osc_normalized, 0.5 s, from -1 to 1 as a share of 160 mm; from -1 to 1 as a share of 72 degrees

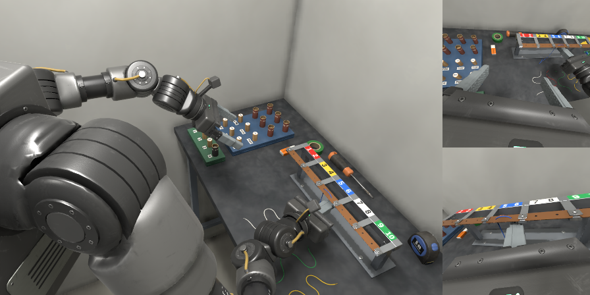R 493 -567 116, 77 -61 -16, -62 -78 0, 0. L 599 -282 218, 28 -72 -63, -93 -36 0, 110. Camera -110 -425 813, 72 18 -67, 25 -97 0

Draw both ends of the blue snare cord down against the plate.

[-0.001, 0.007, -0.112, 0.017, 0.018, 0.000, 1.00, 0.000, 0.000, 0.000, 0.000, 0.000, 0.000, -1.00]
